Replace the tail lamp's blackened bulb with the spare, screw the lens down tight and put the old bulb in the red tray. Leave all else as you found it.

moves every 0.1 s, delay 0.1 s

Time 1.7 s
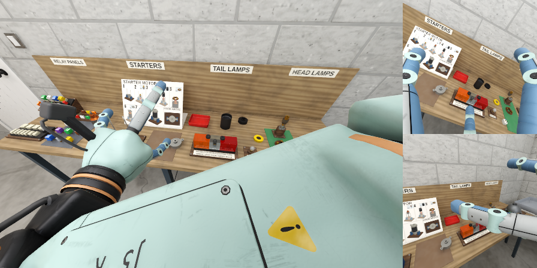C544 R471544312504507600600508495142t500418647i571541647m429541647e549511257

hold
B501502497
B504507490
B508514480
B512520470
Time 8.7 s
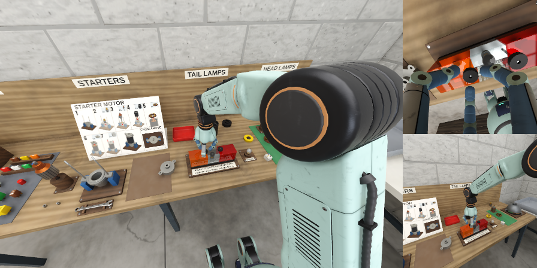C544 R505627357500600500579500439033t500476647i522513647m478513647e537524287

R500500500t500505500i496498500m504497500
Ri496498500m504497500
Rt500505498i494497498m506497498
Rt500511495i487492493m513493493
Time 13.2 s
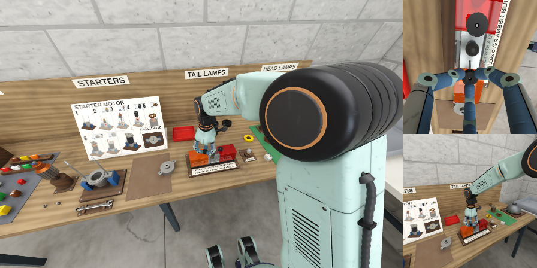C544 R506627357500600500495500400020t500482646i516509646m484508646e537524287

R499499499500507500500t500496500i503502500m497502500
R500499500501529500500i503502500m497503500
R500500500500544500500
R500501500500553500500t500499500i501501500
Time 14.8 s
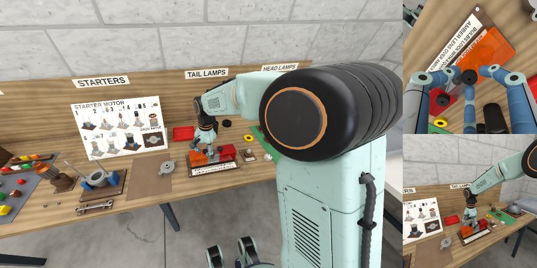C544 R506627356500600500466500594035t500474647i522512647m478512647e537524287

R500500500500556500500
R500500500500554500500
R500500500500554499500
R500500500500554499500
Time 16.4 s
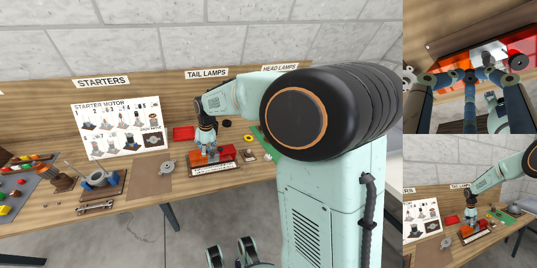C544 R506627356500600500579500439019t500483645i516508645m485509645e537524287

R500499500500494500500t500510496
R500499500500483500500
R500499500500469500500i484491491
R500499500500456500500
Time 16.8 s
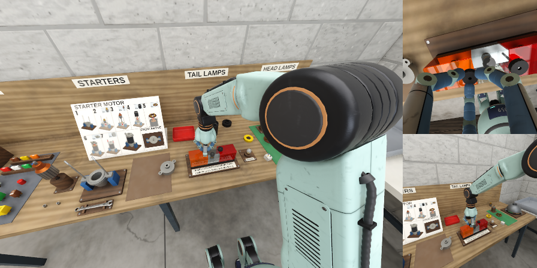C544 R506627356500600500592500461019t500482645i515509646m484508645e537524287

R500500500500447500500
R500500500500445501500t500512494i482490490m518493491
R500499500500445501500t500514493i480488488m520491489
R500499500500446500500t500516492i478487486m522490487
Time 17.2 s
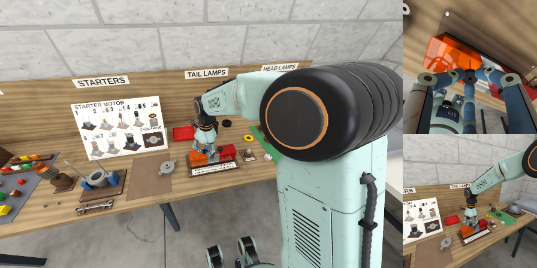C544 R506627356500600500592500540019t500483645i515509646m484508645e537524287

R500500500500445500500
R500500500499444500500
R500499500500444500500
R499500500500445500500
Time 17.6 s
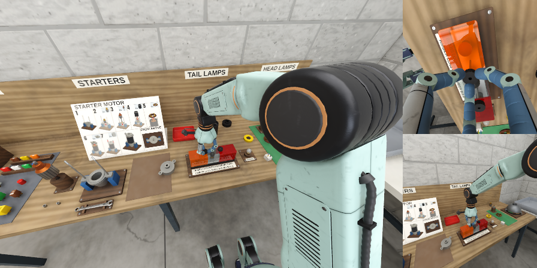C544 R506627356500600500533500594019t500483645i515509646m484508645e537524287

R499500500500444501500
R500499500499445501500
R500500500500444500500i479486486m523491487
R499500500500445500500
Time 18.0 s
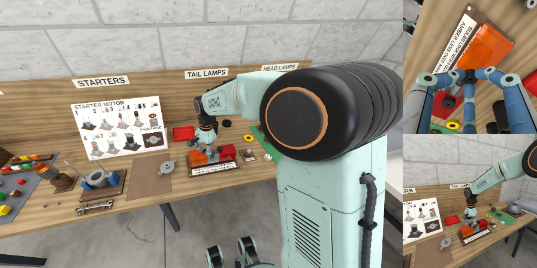C544 R506627356500600500453500588019t500483645i515509645m484508645e537524287

R499499500500444500500
R499500500500444500500
R499500499500445501500
R499500499499445501500
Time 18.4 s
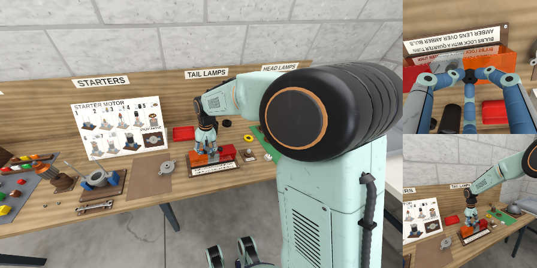C544 R506627357500600500403500523019t500483645i515508645m485508645e537524287

R499500499500446500500
R499500499500446500500
R500500499500445500500m523492487
R500500499500445500500
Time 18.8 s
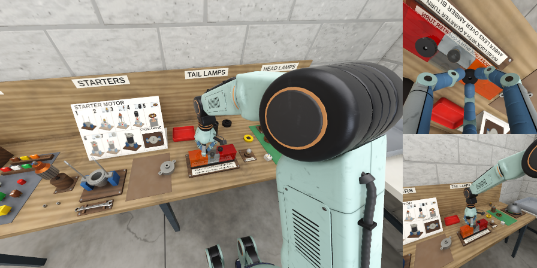C544 R506627357500600500417500445019t500483645i515508646m485508645e537524287

R500500499500445500500
R500500499499445500500
R500500499499451500500t500508496i488493494m512496494
R500500499500461501500t500500501i499500500m500499500
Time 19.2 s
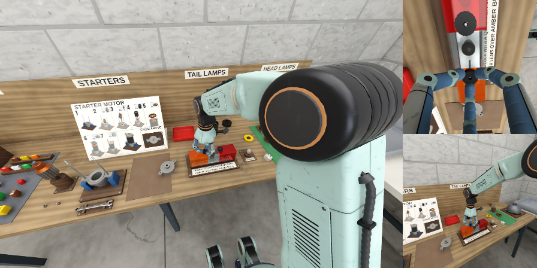C544 R506627357500600500482500402019t500483645i516508646m485509645e537524287

Rt500498500i502501500m498501500
R500500500500506500500t500496500i503502500m497502500
R500501500500529499500i503502499m497503499
R500500500500545500500t500497500m498502500
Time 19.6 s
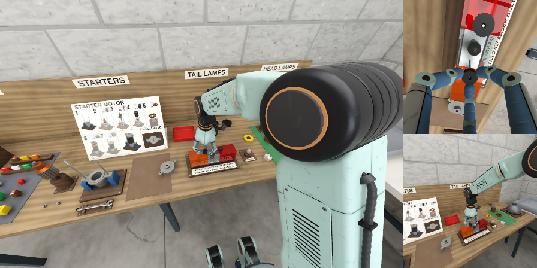C544 R506627356500600500478500402026t500479646i519510646m482510645e537524287

R500500500500552500500i502502500m498502500
R500500500500555500500t500498500i502502501m498501501
R500500500500556499500t500498500m498501501
R500500500500555499500t500498501i502501501m498501501
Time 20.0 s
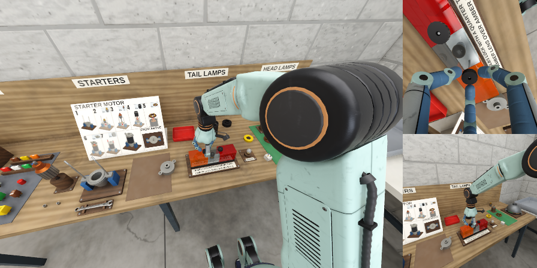C544 R506627356500600500420500440031t500476646i520512646m480512646e537524287

R500500500500555500500
R500500500500555500500
R500500500500555500500
R500500500500556500500
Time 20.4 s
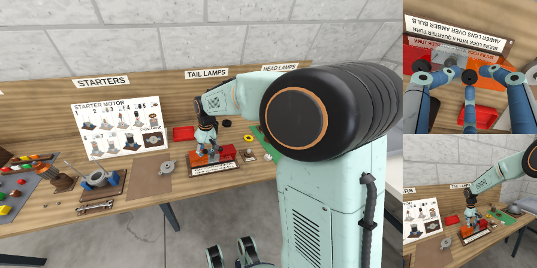C544 R506627356500600500404500529034t500475647i522512647m479512646e537524287

R500500500500555500500m499500500
R500500500500556499500
R500500500500554499500
R500500500500555500500
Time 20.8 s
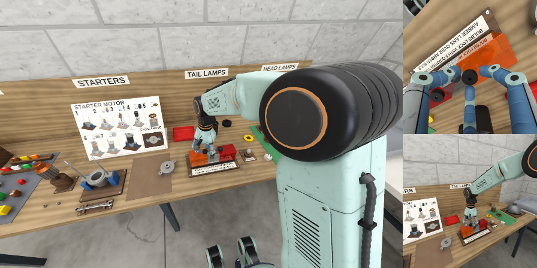C544 R506627356500600500456500590034t500475647i522512647m478512646e537524287

R500500500500556500500
R500500500500555500500
R500500500500555500500
R500500500500554499500
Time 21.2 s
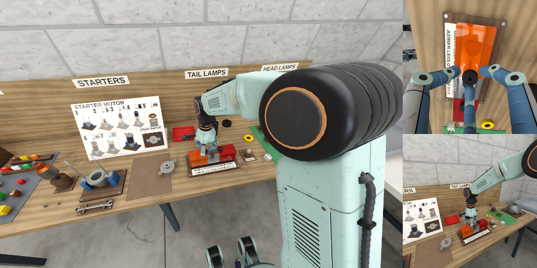C544 R506627356500600500537500593035t500475647i522512647m478512646e537524287

R500500500500555499500
R500500500501554500500
R500500500501556500500
R500500500500556500500
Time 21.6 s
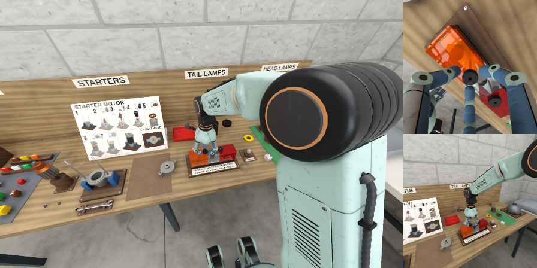C544 R506627357500600500593500536035t500475647i522512647m478512646e537524287

R500500500500556499500t500506500i496498500m504498500
R500500500500554499500
R500500500500548500500t500506500i495498500m504498500
R500500500500537500500i496498500m504498500
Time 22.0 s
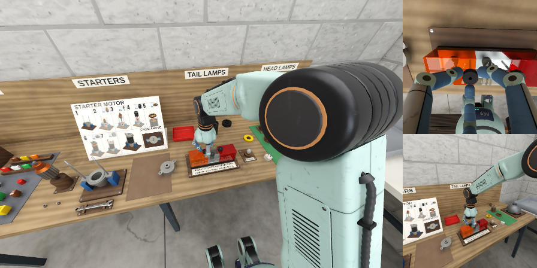C544 R506627357500600500591500458026t500480647i518511647m481511646e537524287

R500500500500525500500t500506497i493496497m506496497
Rt500513494i485491492m515492492
R500500500500502500500t500515493i481489489m517490490
Rt500512495i485492492m514492493
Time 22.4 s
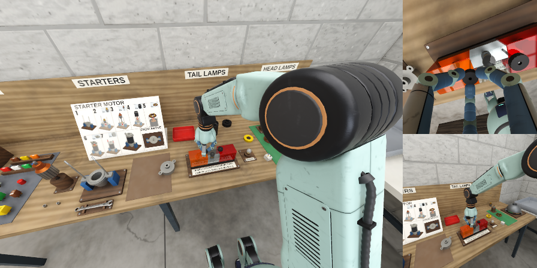C544 R506627356500600500579500439019t500483646i516509646m485510645e537524287

Rt500512494i485491491m513491492
R500499500500494500500m513491493
R500499500500483500500i485492492m512491493
R500499500500469500500
R500499499500455500500
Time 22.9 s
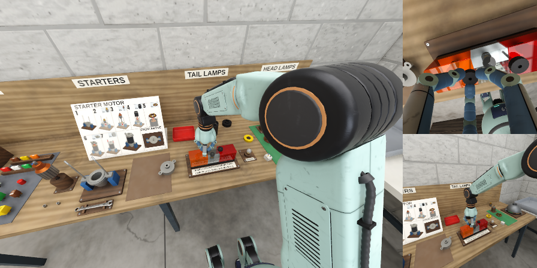C544 R506627357500600500589500454019t500483646i515510646m484509645e537524287

R500499499500447500500i487490492m514492493
R500499500500446501500t500513493i484488490m516491491
R500499500500445501500t500515492i482487488m518490489
R500499500500444500500t500517491i480485486m521488487
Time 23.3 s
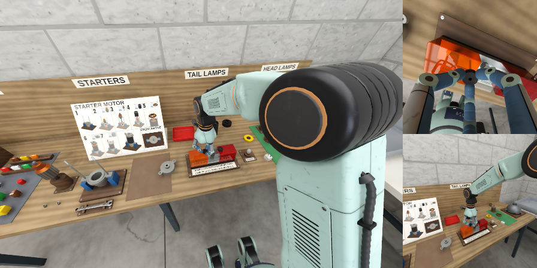C544 R506627357500600500595500530019t500483646i515510646m484509645e537524287

R500499500500445500500
R500499500500445500500
R500499500500445501500
R500499500499444501500
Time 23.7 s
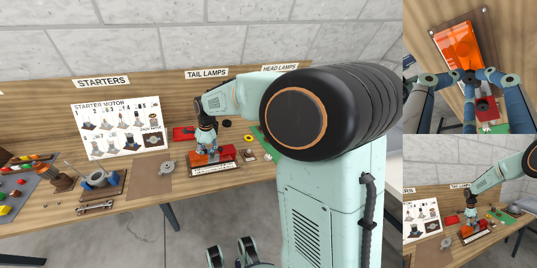C544 R506627357500600500542500591019t500483646i514510645m484509645e537524287

R500499500500445500500
R500499500500445500500
R500499500500445500500
R500499500500445501500
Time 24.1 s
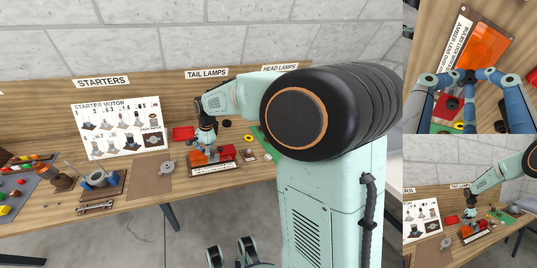C544 R506627357500600500461500592019t500483646i515510645m484509645e537524287

R500499500500445501500i481485487m521489487
R499499500500446500500
R499499500500445500500
R500499500500445500500
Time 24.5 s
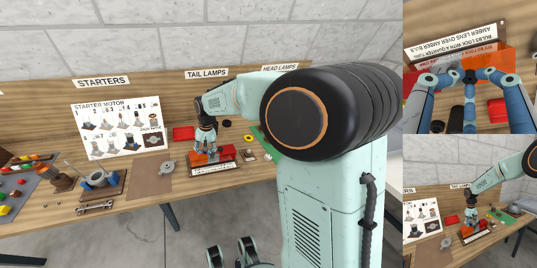C544 R506627357500600500406500533019t500483646i515509645m485509645e537524287

R500499500500446500500
R499499499500445500500
R500499499499444501500
R500499500499445501500
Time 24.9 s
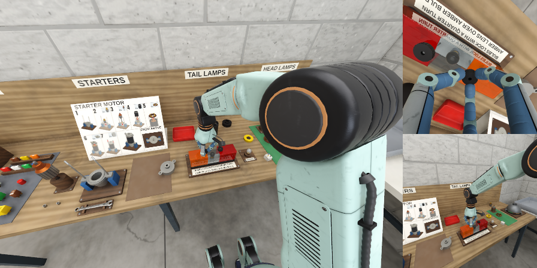C544 R506627356500600500412500453019t500483646i515509645m485509645e537524287

R500499500500445500500
R500499499501444500500
R500500499500450501500t500509496i490492494m510494495
R500500500499463500500t500501500i499500500m501500500
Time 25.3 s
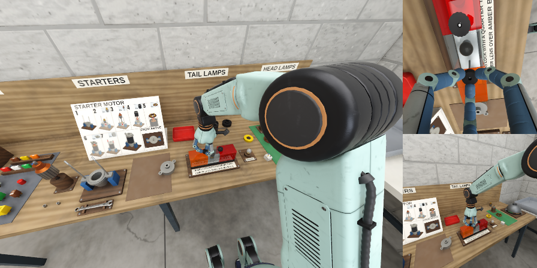C544 R506627356500600500474500403019t500483646i515509646m485509645e537524287

R500499500500482500500t500498500i502501500m498501500
R500500500500507500500t500496500i503502500m497502500
R500500500500529500500t500496499i504501499m497502499
R500500500500544500500i503501500
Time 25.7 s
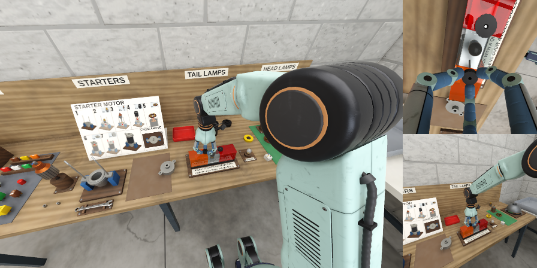C544 R506627357500600500485500401025t500479646i518511646m482510645e537524287

R500500500500552500500t500497500m498501500
R500500500500555499500t500497501i502501501m498501501
R500500500500554499500
R500500500500554500500m498501501
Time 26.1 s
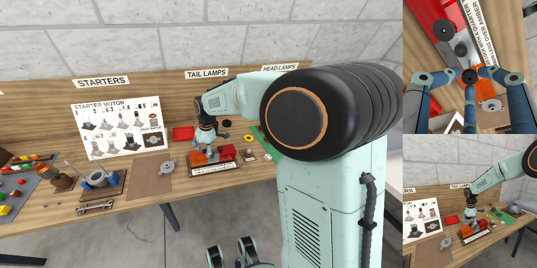C544 R506626357500600500420500440031t500476646i520512646m480512645e537524287

R500500500500555500500i501501500
R500500500500555499500
R500500500500556499500
R500500500500555500500
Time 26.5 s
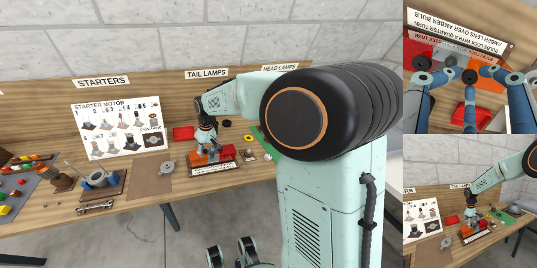C544 R506626357500600500402500518034t500475647i521513646m479512646e537524287

R500500500500556500500
R500500500500554500500
R500500500500555500500
R500500500500555499500
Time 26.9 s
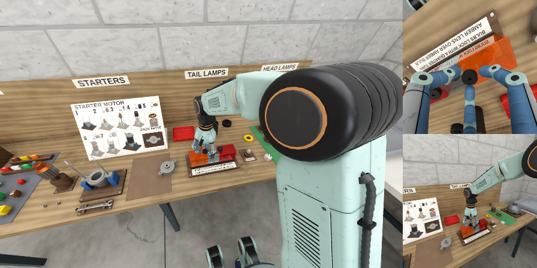C544 R506626357500600500447500585034t500475647i522513646m479512646e537524287

R500500500500555499500
R500500500500555500500
R500500500500555500500
R500500500500555499500
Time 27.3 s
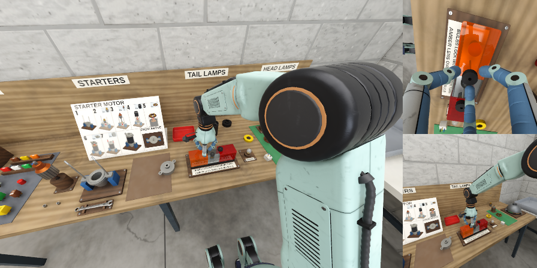C544 R506626357500600500528500596034t500475647i522513646m479512646e537524287

R500500500500554499500
R500500500501555500500
R500500500501556500500
R500500500500555500500
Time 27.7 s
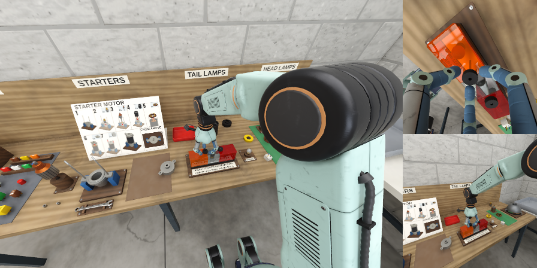C544 R506626357500600500590500544034t500475647i522513646m479512646e537524287

R500500500500554499500t500505500i496498500m503498500
R500500500500554499500
R500500500500550500500t500505500i496497500m503498500
R500500500500538500500t500503500i496497500m503498500
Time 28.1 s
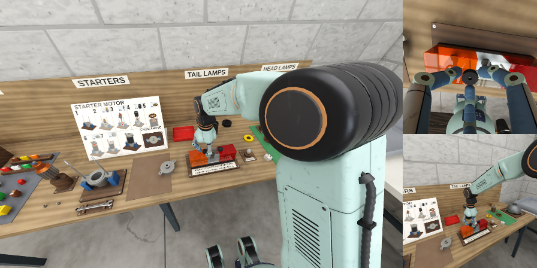C544 R506626357500600500594500465027t500479647i519511646m481511646e537524287

R500500500500523500500t500501500i499499500m501500500
R500500500500510500500t500506497i493496496m507496497
R500500499t500512494i486492492m513493493
Rt500508497i490495495m509495496
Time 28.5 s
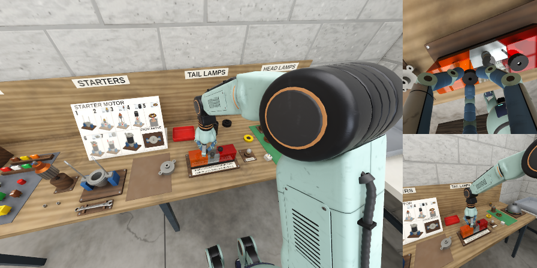C544 R506627357500600500579500439021t500482646i517509646m484509645e537524287

Rt500509496i488495494m510494495
R500499499500494500500t500511495i485493492m513492493
R500499499500483500500t500513493i482492490m515491491
R500499499500469500500t500515492i481490489m517490490
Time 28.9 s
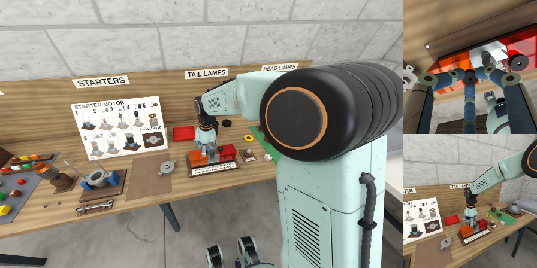C544 R506627356500600500583500444020t500483646i516508645m484509645e537524287

R500499499500454500500t500517491i479489487m520489488
R500499499500447500500
R500499499500444500500
R500499499500445500500
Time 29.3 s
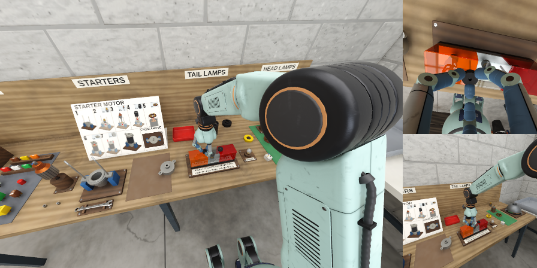C544 R506627357500600500600500509019t500483645i515508645m485509645e537524287

R500499499500444501500
R500499500499444501500
R500499500500446500500
R500499500500445500500
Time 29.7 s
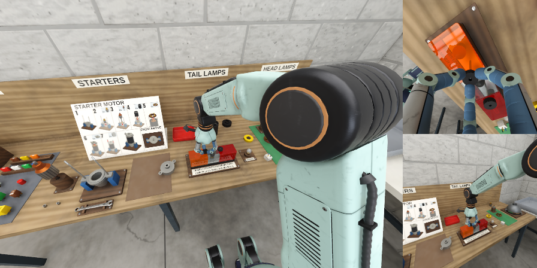C544 R505627356500600500560500580019t500483645i515508645m484509645e537524287

R500499500500445500500
R500499500500444501500
R500499500500445501500
R500500500500444500500
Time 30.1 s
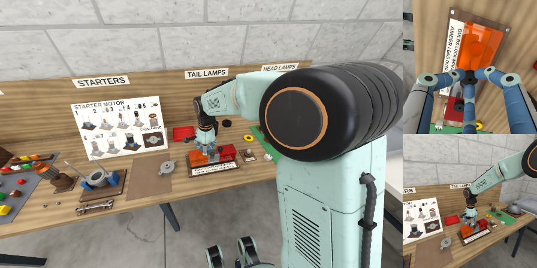C544 R506627356500600500482500598019t500483645i515508645m484508645e537524287

R500500500500444500500
R500499501499445500500
R500499501499446500500
R500500500500444501500
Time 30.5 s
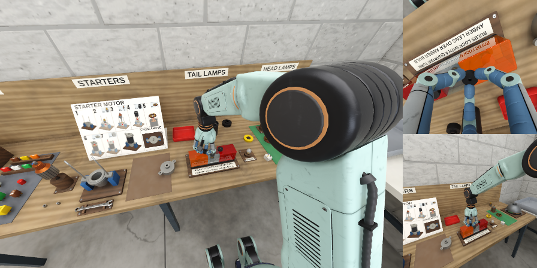C544 R506627356500600500421500561019t500483645i515508645m484508645e537524287

R500500500500445501500
R499500500500444500500
R499500500500446500500t500516492i480489488m521489487
R499500500500452501500
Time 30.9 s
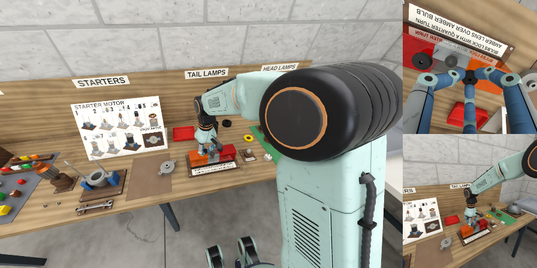C544 R506626356500600500404500472019t500483645i515508645m484509645e537524287

R499500500500462501500
R499499500500476500500
R499497500500489500500
hold
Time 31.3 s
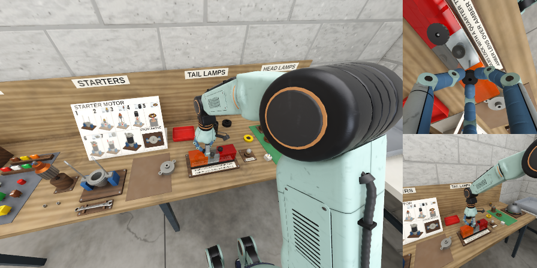C544 R506626357500600500428500430019t500483645i515507645m485509645e537524287

R500498500
hold
Rt500514493i483493491m517491490
Rt500510495i486495493m514493492
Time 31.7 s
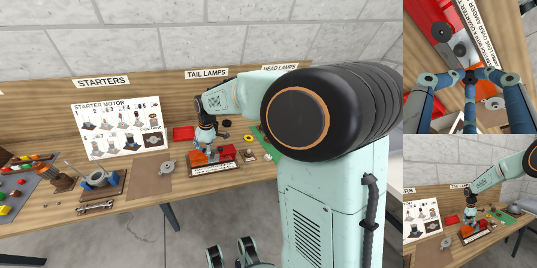C544 R506625357500600500429500430019t500483645i515508645m485509645e537524286

hold
hold
R499501500m514492492
hold
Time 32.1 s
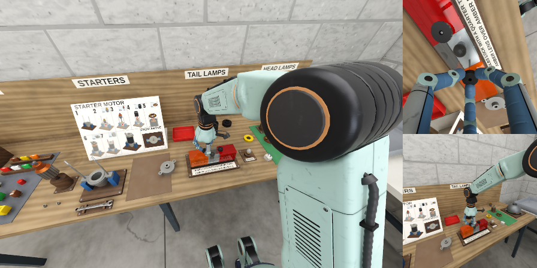C544 R506625357500600500429500430019t500483645i515508645m484509645e537524286

hold
Rt500513494i484492492m516491491
Rt500515493i482491490m519490489
R499499500t500516492i480490488m521489487
R499492500500501500500
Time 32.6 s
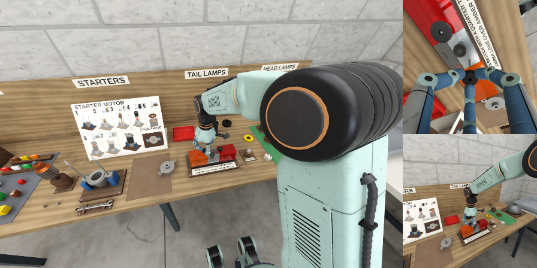C544 R506625357500600500429500430019t500483645i516508645m485509645e537524287

R497485502500504500500
R492486508500513500500
R486493515500524500500t500510495i486494493m514492492
R479498522500536500500
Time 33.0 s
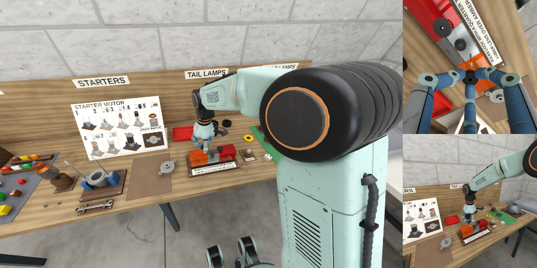C544 R502621360500600500416500445019t500483645i516508645m485509645e536525288

R474500527500546499500t500511494i485493492m515491491
R472501528500549499500t500513493i483492490m518490489
R471502529501550500500t500515492i481490489m520489487
R473507528501548500500i480490488m521488487
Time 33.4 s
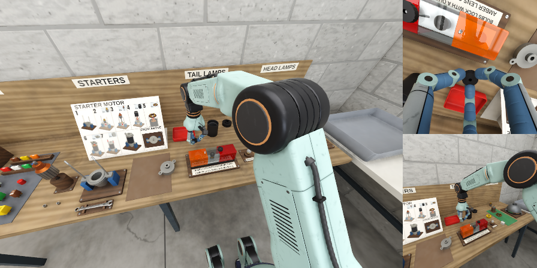C544 R490621372500600500401500513019t500484645i515509645m484509645e528535298

R475514526500545500500t500515492
R482528519500532500500
R489540511501520500500
R495545504501510501500
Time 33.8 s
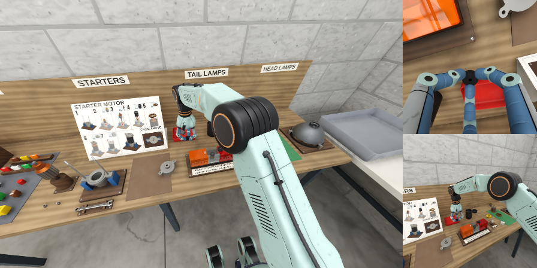C544 R482632380501600499420501560019t500484645i515509645m484509645e521548307

R499543501
R501533500
R501521500t500513494i483492491m518490489
R500514499t500511495i485493492m516492491
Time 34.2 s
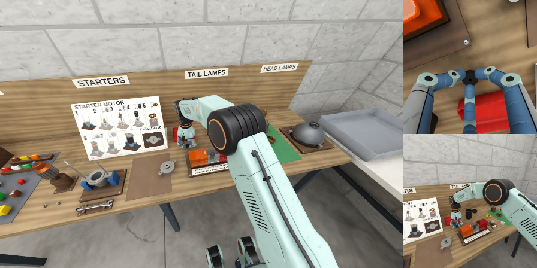C544 R482646381500600500422500562019t500484645i515509645m484509645e520552310

R500511499t500507497i490495495m511494494
R500506500t500503499i496498499m504498499
Rt500499500i501500500m499500500
Rt500497500i502501500m497501500
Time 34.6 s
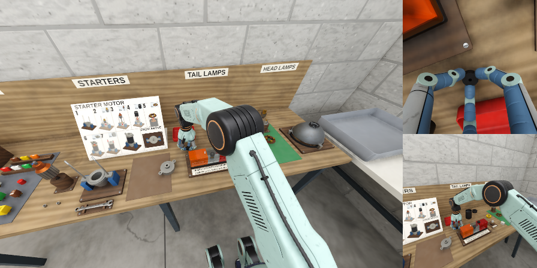C544 R481649381499600500421500562021t500482646i516509646m483510645e520553311

Rt500495500i504502500m496502500
Rt500492500i506504500m493504501
Rt500493501i506504501
Rm497502501
